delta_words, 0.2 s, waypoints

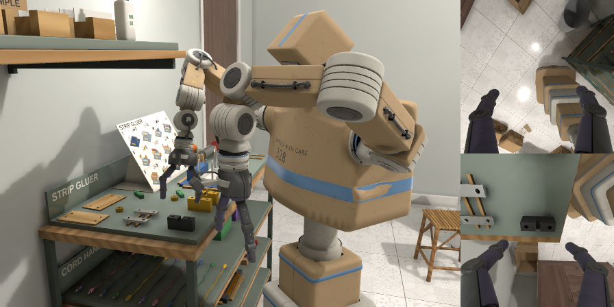R -158 429 1181, -8 97 -25, 95 0 -30, 97, tips 0 -57 146, 0 56 147. L 4 360 744, 0 100 0, -43 0 90, 126, tips 0 75 146, 0 -74 147. Base. Camera 1354, 0 24 97, 100 1 0

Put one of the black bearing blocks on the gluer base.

R down 9 near 1 open 1t500500500i500500500 L right 0 tipaway 0
